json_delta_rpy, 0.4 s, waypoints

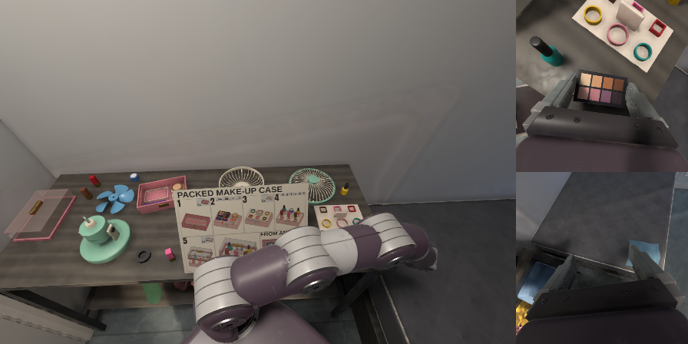R 212 -426 262, 71 -27 -65, -35 -94 0, 94. L 530 23 28, 19 55 -81, 94 -34 -1, 89. Base. Head 42 46. Camera 2 51 804, 52 46 -72, 66 -75 0

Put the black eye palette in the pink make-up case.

{"right": {"position": {"x": -0.2, "y": 0.7, "z": 0.4}, "rotation": {"roll": -0.1, "pitch": -0.1, "yaw": 0.0}}, "left": {"position": {"x": 0.0, "y": 0.0, "z": 12.0}, "grip": 0.84}, "base": {"forward": -0.7, "left": 0.3, "turn_left": 0.0}}
